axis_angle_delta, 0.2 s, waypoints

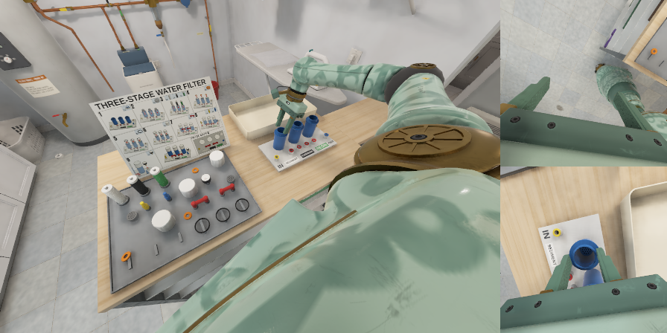R 408 -527 127, 6 25 -97, 97 -24 -1, 44. L 318 466 334, 0 0 -100, 0 -100 0, 110. Base. Head -43 52. Camera 98 -51 575, 44 -42 -79, -69 -73 0

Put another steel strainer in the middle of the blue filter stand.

right position: 0.5 2.3 1.1; rotation: 0.53 -0.47 -0.71 0.4
left position: 0.0 0.0 0.0
head: 0.1 0.0
